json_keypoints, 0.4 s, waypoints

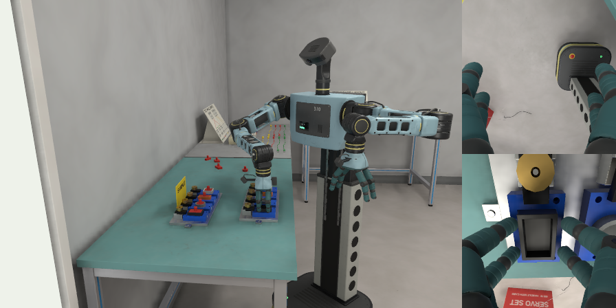R 440 43 49, -2 1 -100, -72 -70 1, 43, tips 19 -29 130, 19 30 131, -19 29 131, -19 -30 131. L 373 400 199, 0 0 -100, 0 -100 0, 112, tips 19 66 131, 19 -66 131, -19 -66 131, -19 66 131. Base. Camera 1345 1060 621, -57 -78 -25, -80 60 -3
{"right": {"points": [442.8, 42.4, 168.6, 462.6, 65.4, 48.3, 417.3, 21.4, 49.0], "thumb": [18.5, -29.0, 130.2], "index": [18.6, 30.3, 130.7], "middle": [-18.6, 29.2, 130.7], "ring": [-18.6, -29.7, 130.8]}, "left": {"points": [373.1, 400.3, 318.6, 372.9, 334.3, 198.7, 372.7, 466.0, 198.6], "thumb": [18.6, 66.1, 131.0], "index": [18.6, -66.1, 131.0], "middle": [-18.6, -66.1, 131.0], "ring": [-18.6, 66.1, 131.0]}, "base": [0.0, 0.0, 0.000]}

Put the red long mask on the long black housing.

{"right": {"points": [422.3, -18.5, 228.6, 444.5, -5.0, 108.4, 395.9, -28.4, 108.9], "thumb": [18.5, -27.2, 130.7], "index": [18.6, 22.6, 130.8], "middle": [-18.6, 22.5, 130.7], "ring": [-18.6, -21.3, 130.9]}, "left": {"points": [373.1, 399.4, 318.9, 373.1, 333.6, 198.8, 372.8, 465.3, 198.9]}, "base": [0.1, 0.0, 0.000]}
